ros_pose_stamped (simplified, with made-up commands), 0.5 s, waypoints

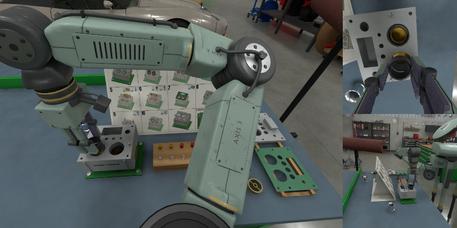R 410 268 1001, 0 0 -100, -99 -16 0, 38. Base. Head 13 45. Camera 236 18 1318, 69 15 -70, 22 -98 0
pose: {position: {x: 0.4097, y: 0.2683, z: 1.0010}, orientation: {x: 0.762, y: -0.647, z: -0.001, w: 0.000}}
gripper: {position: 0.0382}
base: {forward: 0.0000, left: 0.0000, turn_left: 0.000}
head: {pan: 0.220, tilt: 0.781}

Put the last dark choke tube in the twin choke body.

pose: {position: {x: 0.4079, y: 0.2640, z: 0.9951}, orientation: {x: 0.762, y: -0.647, z: 0.000, w: 0.000}}
gripper: {position: 0.0335}
base: {forward: 0.0000, left: 0.0002, turn_left: 0.000}
